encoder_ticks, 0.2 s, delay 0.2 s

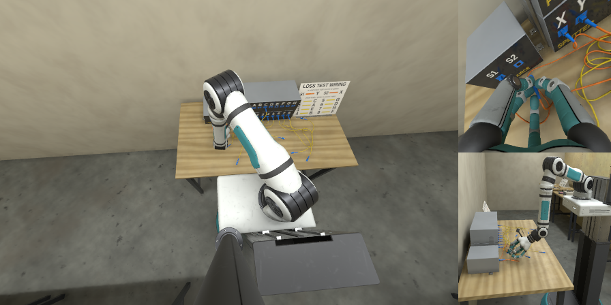R joints -31 64 114 -142 52 -6, 598 179 62, 80 -8 -59, -60 -2 -80, 28, tips 0 -12 147, 9 0 146, 16 22 141, -16 22 141, -9 0 146. Torso joints 867. Base. Camera 3 184 950, 41 -3 -91, -8 -100 0
1700,2774,3344,427,2639,1979,28,0,-12,147,9,0,146,16,22,141,-16,22,141,-9,0,146,867,0,0,2048

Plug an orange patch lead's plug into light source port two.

1717,2815,3280,368,2654,2000,14,0,-6,144,-3,-2,140,16,22,141,-16,22,141,3,-2,139,867,0,0,2048
